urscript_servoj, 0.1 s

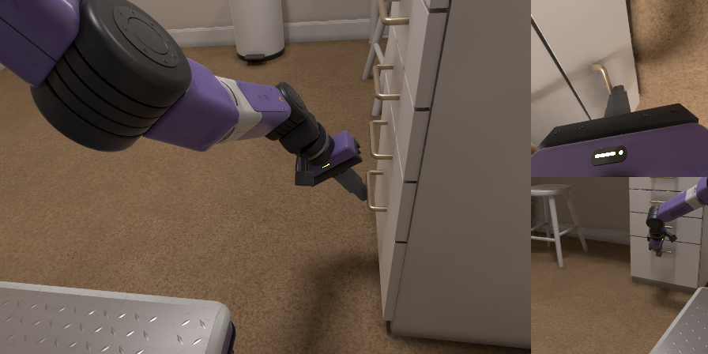R joints -83 -39 75 64 2 -49 9, 635 -471 207, 18 -56 -81, 0 82 -57, 0. Torso joints 90. Camera 33 -432 731, 76 20 -62, 17 -98 -11
servoj([-1.4540, -0.6814, 1.3105, 1.1204, 0.0339, -0.8614, 0.1533])
rq_move(255)
set_torso([0.090])

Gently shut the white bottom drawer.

servoj([-1.4606, -0.6827, 1.3160, 1.1094, 0.0330, -0.8544, 0.1553])
rq_move(254)
